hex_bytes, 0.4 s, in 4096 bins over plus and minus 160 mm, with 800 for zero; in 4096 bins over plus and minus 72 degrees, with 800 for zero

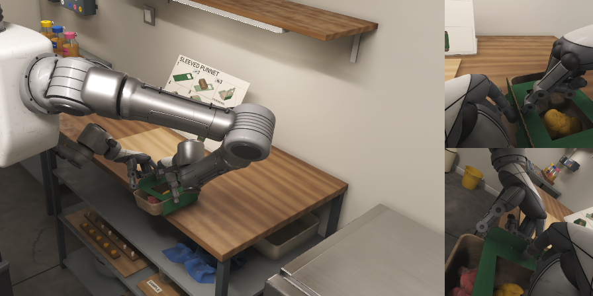R -123 847 1307, -6 99 12, -48 -13 86, 73, tips 9 -12 132, 16 108 135, 7 47 80, -11 44 71. L -183 863 1347, 43 79 -43, -70 -1 -71, 28, tips 15 -20 122, 16 -82 123, 7 -47 80, -11 -44 71. Base. Camera 903, 3 47 88, 100 -6 0

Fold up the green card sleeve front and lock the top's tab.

62E85B80E8008008007148008008007FA7DA8098008008008008008007F86227F5800800800BDC800800800800800800800800800800800800800800800
